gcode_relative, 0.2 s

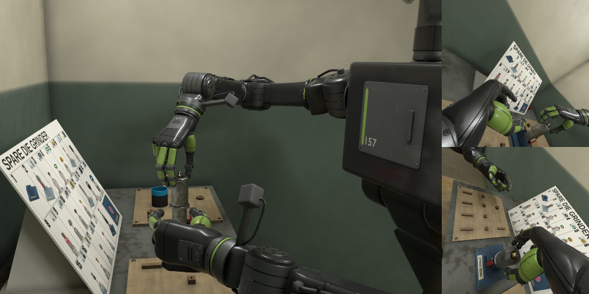R 436 -268 155, -2 -1 -100, 77 64 -2, 50, tips 15 14 125, 24 79 125, 6 79 126, -10 41 66, -21 39 60. L 499 -26 162, -18 -98 0, -98 18 0, 25, tips 15 -19 124, 15 -74 125, 7 -43 74, -10 -40 66, -21 -39 59. Base. Camera 651 616 415, -33 -92 -20, -94 33 2

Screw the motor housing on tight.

T1 G91 G1 X0.0 Y-0.4 Z-0.3 A0.2 B-0.1 C19.5 S49.8
T2 G91 G1 X0.0 Y0.0 Z0.0 A0.0 B0.0 C0.0 S24.4
